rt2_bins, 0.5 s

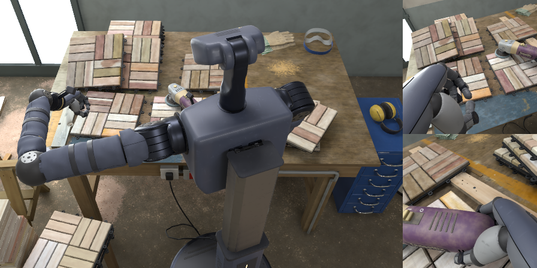R 541 -83 72, 64 19 -75, 16 -98 -11, 39, tips 14 11 127, 19 72 125, 3 58 126, -12 58 122, -28 60 109. L 472 381 323, -16 -44 -88, -94 34 0, 0, tips 18 -37 106, 19 -56 108, 6 -44 74, -10 -40 66, -21 -39 60. Base. Camera -650 366 1380, 62 -24 -75, -36 -93 1

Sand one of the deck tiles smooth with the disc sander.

0 90 79 128 129 128 103 192 128 128 128 128 128 128 128 128 128 128 128 128 128 128 128 128 128 128 128 128 128 255 128 128 128 128 128 128 128 128 128 128 128 128 128 128 128 128 128 128
